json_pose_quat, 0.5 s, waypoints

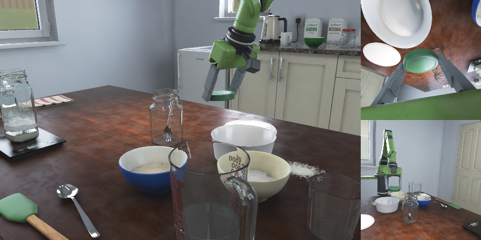R 543 -115 160, 40 -8 -91, 20 98 0, 77. Camera 94 515 336, 65 -70 -30, -74 -68 -2
{"arm": {"position": [0.543, -0.115, 0.160], "rotation": [0.207, 0.100, 0.973, -0.020], "gripper": 0.077}}

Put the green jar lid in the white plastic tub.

{"arm": {"position": [0.479, -0.129, 0.097], "rotation": [0.180, 0.129, 0.975, -0.023], "gripper": 0.070}}
